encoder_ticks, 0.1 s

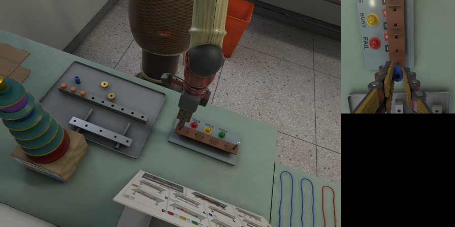R joints -9 32 35 78 0 35 -66, 637 98 114, 0 0 -100, 96 -27 0, 15. Torso joints 340. Base. Camera 1016 -1 743, -53 8 -84, -6 99 13
1945,2409,2451,2935,2051,2444,1301,15,340,0,0,2048

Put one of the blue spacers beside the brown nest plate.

1945,2406,2454,2940,2049,2441,1301,0,340,0,0,2048
